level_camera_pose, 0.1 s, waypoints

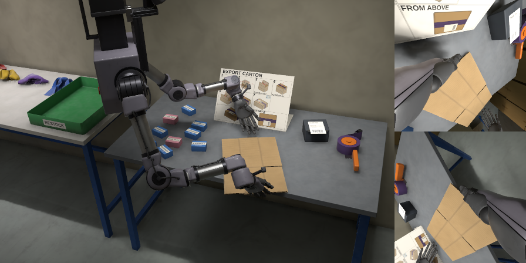R 192 1149 1447, 19 10 98, 34 93 -16, 29, tips 55 104 74, 30 143 97, 5 153 102, -20 145 98, -44 120 88. L 201 1140 1877, 14 10 -98, -35 -93 -15, 29, tips 55 -104 74, 30 -141 100, 5 -154 102, -20 -143 100, -44 -122 85. Base. Camera 2043, -4 54 84, 100 7 0
R548787612519510598534593484029t500500500i500500500m500500500r500500500l500500500 L550785719514510402465407485029t500500500i500500500m500500500r500500500l500500500 B500500500

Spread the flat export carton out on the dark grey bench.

R548789613518511598535592484028l499502497 L551787719514511402465408485029i500498497m500501501r499498497
